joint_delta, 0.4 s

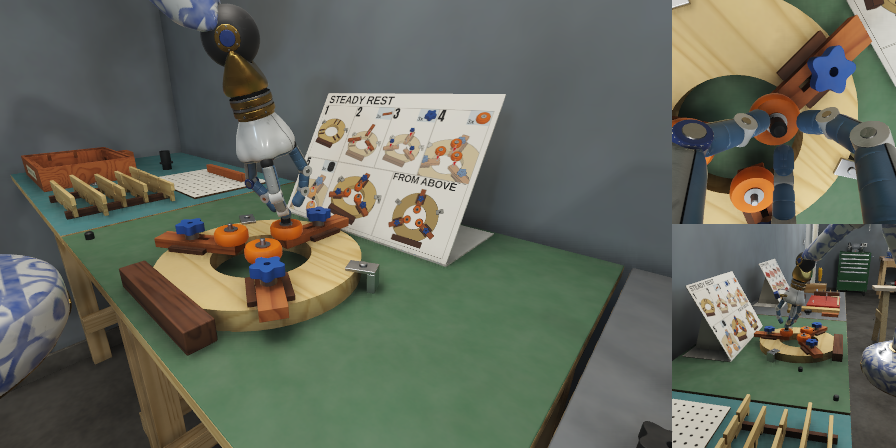R joints -20 25 -38 113 32 35 33, 530 -84 99, 27 -1 -96, 32 -94 10, 26, tips 0 -22 146, 18 10 145, -19 11 145. Torso joints 536. Base. Camera 191 -551 279, 65 67 -35, 71 -70 -1

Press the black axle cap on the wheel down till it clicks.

R500594462354455722559491t500506501i496498501m504498501 B500500500
